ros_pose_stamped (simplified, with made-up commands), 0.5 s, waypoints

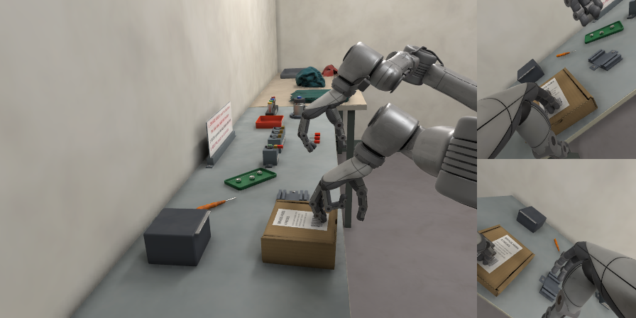R 640 -121 191, -5 0 -100, 99 9 -5, 62, tips 9 -6 133, 25 77 135, 5 69 133, -11 78 131. L 581 51 81, -8 -1 -100, -100 -2 8, 66, tips 12 -10 134, 26 -93 136, 7 -92 135, -11 -44 72. Base. Camera 577 870 509, 27 -91 -33, -96 -26 -7
right_pose: {position: {x: 0.6399, y: -0.1211, z: 0.1909}, orientation: {x: -0.673, y: -0.739, z: 0.018, w: 0.018}}
right_gripper: {position: 0.0625}
right_thumb: {thumb_x: 0.0094, thumb_y: -0.0058, thumb_z: 0.1335}
right_index: {index_x: 0.0247, index_y: 0.0772, index_z: 0.1351}
right_middle: {middle_x: 0.0050, middle_y: 0.0686, middle_z: 0.1327}
right_ring: {ring_x: -0.0113, ring_y: 0.0781, ring_z: 0.1312}
left_pose: {position: {x: 0.5808, y: 0.0513, z: 0.0810}, orientation: {x: 0.712, y: -0.701, z: -0.027, w: 0.031}}
left_gripper: {position: 0.0656}
left_thumb: {thumb_x: 0.0120, thumb_y: -0.0103, thumb_z: 0.1337}
left_index: {index_x: 0.0256, index_y: -0.0928, index_z: 0.1356}
left_middle: {middle_x: 0.0065, middle_y: -0.0915, middle_z: 0.1354}
left_ring: {ring_x: -0.0110, ring_y: -0.0437, ring_z: 0.0715}
base: {forward: 0.0000, left: 0.0000, turn_left: 0.000}

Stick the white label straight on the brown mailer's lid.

right_pose: {position: {x: 0.6401, y: -0.1208, z: 0.1907}, orientation: {x: -0.672, y: -0.740, z: 0.016, w: 0.014}}
right_gripper: {position: 0.0618}
right_thumb: {thumb_x: 0.0098, thumb_y: -0.0053, thumb_z: 0.1329}
right_index: {index_x: 0.0246, index_y: 0.0768, index_z: 0.1353}
right_middle: {middle_x: 0.0051, middle_y: 0.0689, middle_z: 0.1328}
right_ring: {ring_x: -0.0113, ring_y: 0.0780, ring_z: 0.1310}
left_pose: {position: {x: 0.6172, y: 0.0507, z: 0.0810}, orientation: {x: 0.713, y: -0.699, z: -0.034, w: 0.037}}
left_gripper: {position: 0.0633}
left_thumb: {thumb_x: 0.0121, thumb_y: -0.0100, thumb_z: 0.1338}
left_index: {index_x: 0.0256, index_y: -0.0910, index_z: 0.1357}
left_middle: {middle_x: 0.0066, middle_y: -0.0905, middle_z: 0.1352}
left_ring: {ring_x: -0.0110, ring_y: -0.0437, ring_z: 0.0712}
base: {forward: -0.0008, left: -0.0002, turn_left: 0.001}
